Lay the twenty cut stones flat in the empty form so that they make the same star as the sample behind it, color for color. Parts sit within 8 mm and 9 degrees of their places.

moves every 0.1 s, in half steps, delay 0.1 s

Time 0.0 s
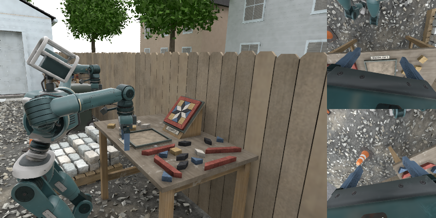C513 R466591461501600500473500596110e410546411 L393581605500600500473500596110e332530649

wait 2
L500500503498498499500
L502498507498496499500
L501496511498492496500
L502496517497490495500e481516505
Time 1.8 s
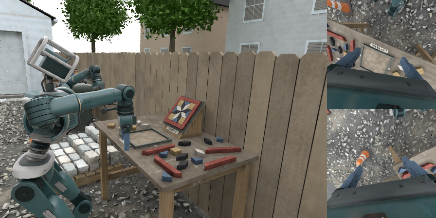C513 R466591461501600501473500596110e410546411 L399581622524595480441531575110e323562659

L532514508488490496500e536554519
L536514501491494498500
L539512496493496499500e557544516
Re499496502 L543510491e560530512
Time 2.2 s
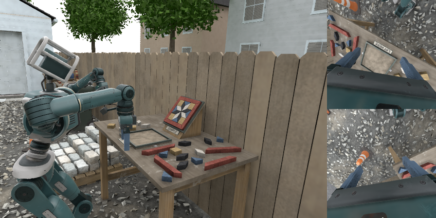C513 R466591461501600500473500596110e410546411 L405584623527593475438537569110e330571662

L547506484e565518512
L549500478503500500500e576512508
Re500500500 L550498476506502502500e577498504
Re500502500 L546496475510502503500e572488500
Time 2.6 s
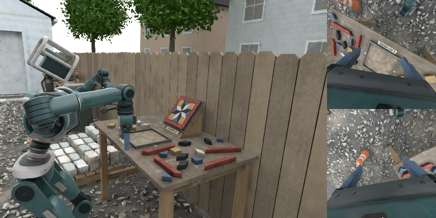C513 R466591461501600500473500596110e410546411 L416584619526593475438536570110e348575664

Re498502499 L544492474514500501500e571478496
L543490473517500501500e566470492
L540486476518498500500e561462488
L536484481523498498500e554454485
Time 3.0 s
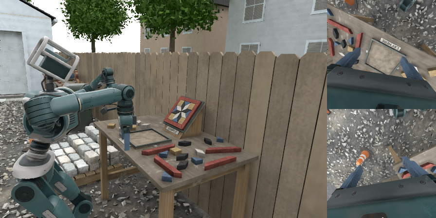C513 R466591461501600500473500596110e410546411 L425582614525596487437526573110e363569662

L532482483525498497500e547452484
L530480486525496497500e542448480
L527478489523494498500e535448479
L522478492522494495500e528452479
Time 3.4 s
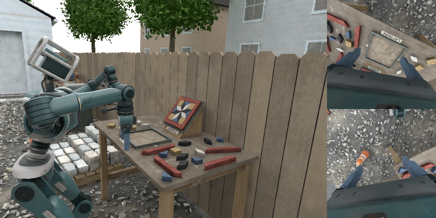C513 R466591461501600500473500596110e410546411 L431579611527596504436515575110e370561659

L519480495522494495500e524458481
L515480497521494496500e519458480
L514480499519492495500e512458482
L510482500517494495500e508464484
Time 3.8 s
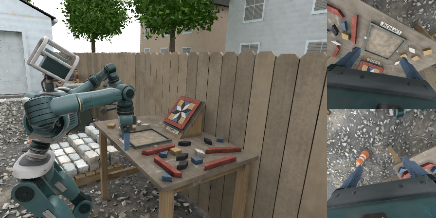C513 R466591461501600500473500596110e410546412 L436574610530593522432504573110e376549654

L509486502514496496500e506472487
L507490501510496498500e504480488
L504492501507496498500e504486493
L502494501e501492496
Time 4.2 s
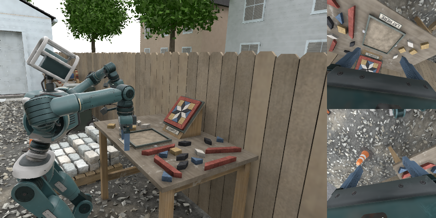C513 R466591461501600500473500596110e410546411 L437572610531590530430500571110e377545652

hold
hold
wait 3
R500500497
R501500496501502498500
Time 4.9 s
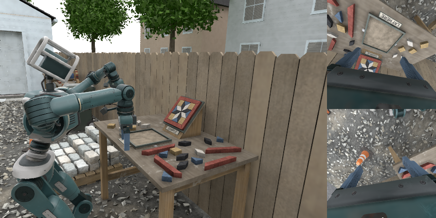C513 R466591461501600500473500596110e410546411 L437571610531590531430500571110e377544651

R499500494
R498498493504504498500
R498498490504506498500e488504493
R499498489503506497500e485500493
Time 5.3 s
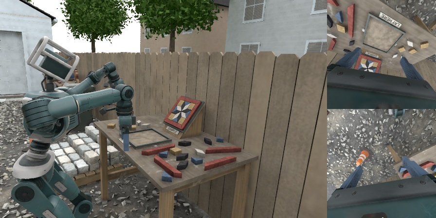C513 R466591459502600503476498597110e408548410 L437571610531590531430500571110e377544651

R499498489504506495500e484502492
R499500486505506497500e483510489
R499502486507506498500e483512489
R500502487508506496500e482514488
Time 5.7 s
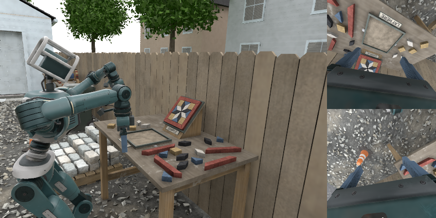C513 R466590457504600506480495598110e406549408 L437571610531590531430500571110e377544651

R499502489508506496500e482516488
R498502490509506495500e482518488
R499504492511508496500e482520488
R499504494511506496500e485524487
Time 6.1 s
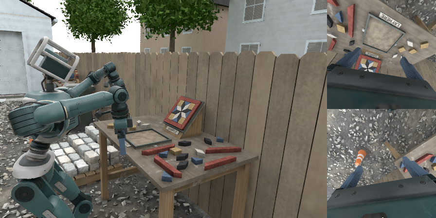C513 R465591455508599512484489598110e402552406 L437571610531590531430500571110e377544651

R500506497511506496500e486526489
R500508503512504495500e488526490
R501508506514504496500e489526491
R502508510514502496500e494528492
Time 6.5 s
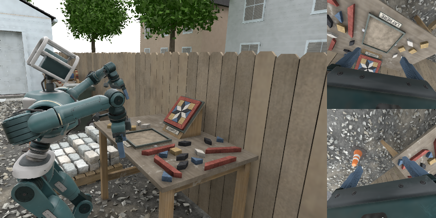C513 R465592455512597522487479597110e398559403 L437571610531590531430500571110e377544651

R503508515514500496500e498534493
R505506522515500494500e504538495
R507506526515498494500e505534497
R507504532514496496500e511532499
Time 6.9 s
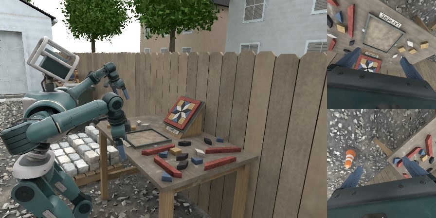C513 R467594459516593533486469594110e398566402 L437571610531590531430500571110e377544651

R506502536514494496500e517528501
R507500542514492496500e517528504
R508496548514492493500e521524506
R508494550511490493500e525522507
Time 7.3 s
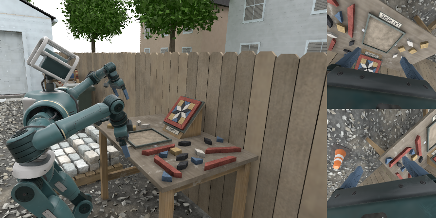C513 R468594468517589543480461590110e402572402 L437571610531590531430500571110e377544651

R507490552511490493500e528514510 Le499494502
R507488555509488492500e530508511 Le497498500
R504486555506488492500e533504514 Le498504499
R502482558505486491500e535502513
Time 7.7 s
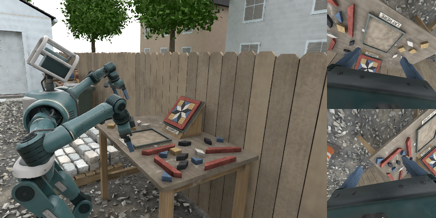C513 R469592479518585549470457585110e409575405 L437571610531590531430500571110e377543651

R500480557503486490500e533492517 Le501500498
R498480553502486491500e531486515 Le501500498
R498478550500488490500e530482517 Le500502500
R496478549498488490500e529478518
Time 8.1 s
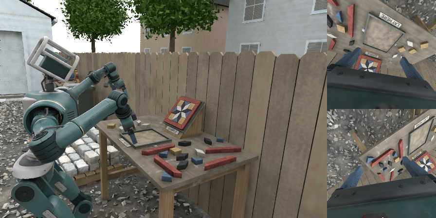C513 R469587491519583552459459581110e416572408 L437571610531590531430500571110e377543651

R496478546496488489500e526470519
R494478542496488489500e522466518
R494480536493490489500e519468515
R495480532493492489500e514464514
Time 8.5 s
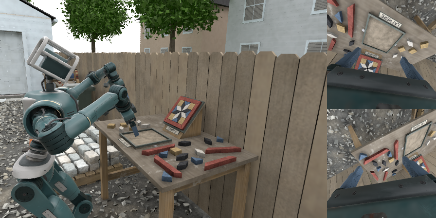C513 R468583499521584551450465579110e420568411 L437571610531590531430500571110e377544651

R496480527492494488500e510460513
R495482522492494488500e505460512
R496482517490494490500e504462511
R496484515490496490500e501462511
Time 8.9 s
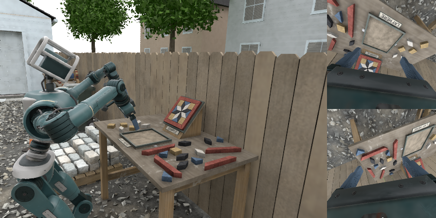C513 R467579505526585546443476578110e423557415 L437571610531590531430500571110e377543651

R497484510490498490500e497462510
R499484507492500488500e492462509
R500486503492500491500e489462507
R500486500492500491500e489464507
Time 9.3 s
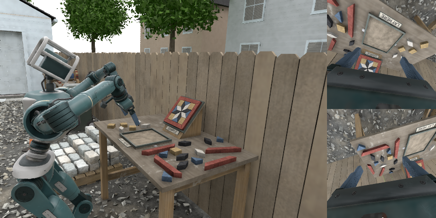C513 R466576506532586540441485579110e421549417 L437571610531590531430500571110e377544651

R501486498492502491500e488468505
R501488498494502492500e488472505
R501490496494502492500e488476505
R501490496495502493500e487476503
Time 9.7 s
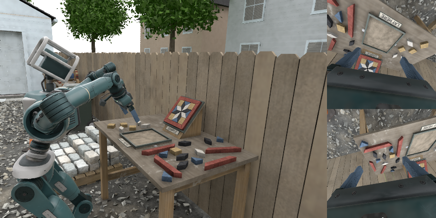C513 R467573506538586535441493581110e419543418 L437571610531590531430500571110e377544651

R501490496495502493500e489478504
R501492496497502495500e489482504
R501494496495502496500e490486502
R501494496497502497500e493490502
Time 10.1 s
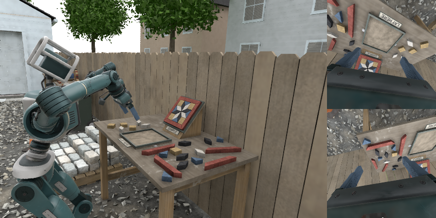C513 R467571505542585532442498582110e416539419 L437571610531590531430500571110e377544651

R501496496497502497500e494492501
Re497494500
R501498498
hold
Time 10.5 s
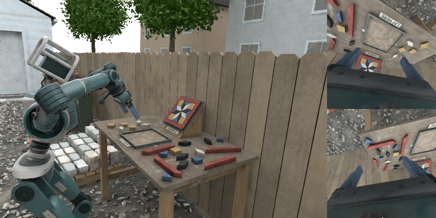C513 R467571504543585530443500582110e416538419 L437571610531590531430500571110e377543651

R500500500
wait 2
B500500501
B501498506
B502496513
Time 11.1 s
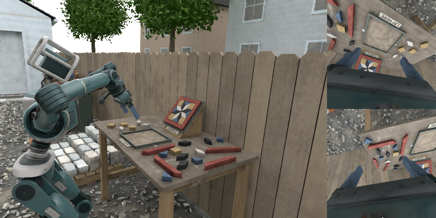C513 R467571505543585530443500582110e417538419 L437571611531590531429500571110e376543651

L501500498 B503494520
B504493526
B505491533
B506489539
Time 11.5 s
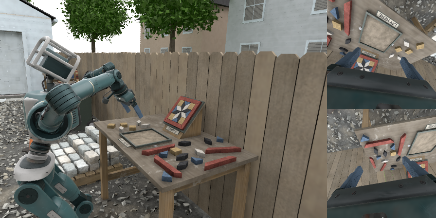C513 R471571511541585533437500577110e427538422 L433571614529590533424500565110e370543650

B507487545
B508486551
B509485557
B510483562
